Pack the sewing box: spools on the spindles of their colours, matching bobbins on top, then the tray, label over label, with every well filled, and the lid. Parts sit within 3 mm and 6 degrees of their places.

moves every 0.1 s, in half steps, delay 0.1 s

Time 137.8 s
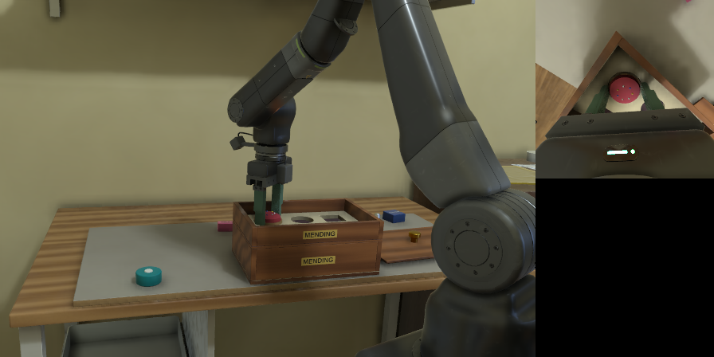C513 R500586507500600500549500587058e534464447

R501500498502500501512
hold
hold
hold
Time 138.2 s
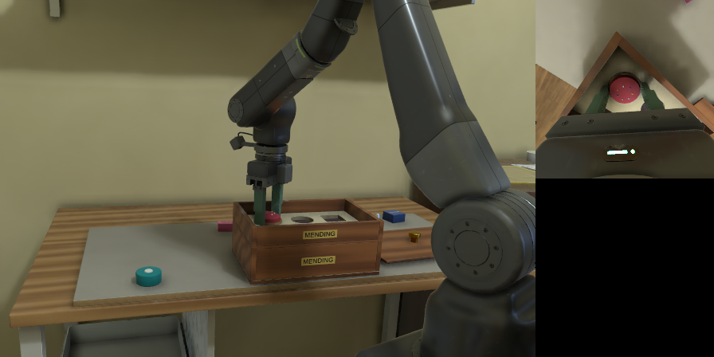C513 R500586507500600500549500587059e534464447

hold
hold
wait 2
R501486498
R500472497500500500496
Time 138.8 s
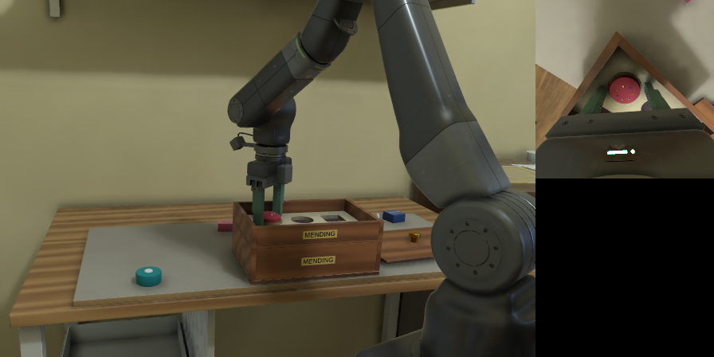C513 R500586507500600500549500587070e534464447

R494452495
R484442488
R465444476
R445456463
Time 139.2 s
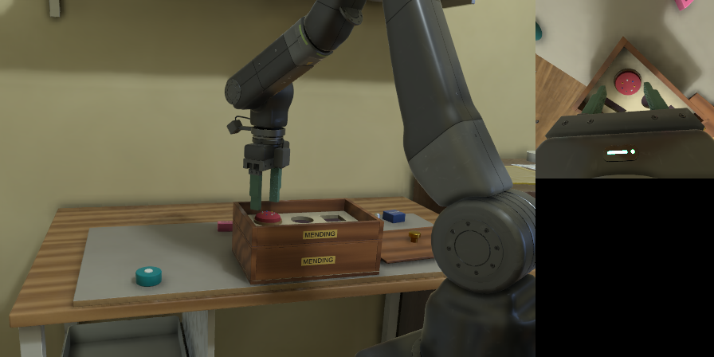C513 R498576505500600501549500587066e537462443

R425478453
R414500445
R409520441
R411530442
